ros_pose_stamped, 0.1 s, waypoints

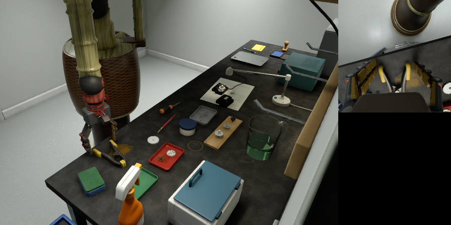R 442 4 881, 0 0 -100, -53 85 0, 106. Camera 1270 143 1589, -81 13 -57, 15 99 1
pose: {position: {x: 0.4415, y: 0.0040, z: 0.8814}, orientation: {x: -0.276, y: 0.961, z: 0.001, w: 0.000}}
gripper: {position: 0.1060}

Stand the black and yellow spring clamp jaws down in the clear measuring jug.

pose: {position: {x: 0.4415, y: 0.0044, z: 0.8791}, orientation: {x: -0.281, y: 0.960, z: 0.001, w: 0.002}}
gripper: {position: 0.0809}
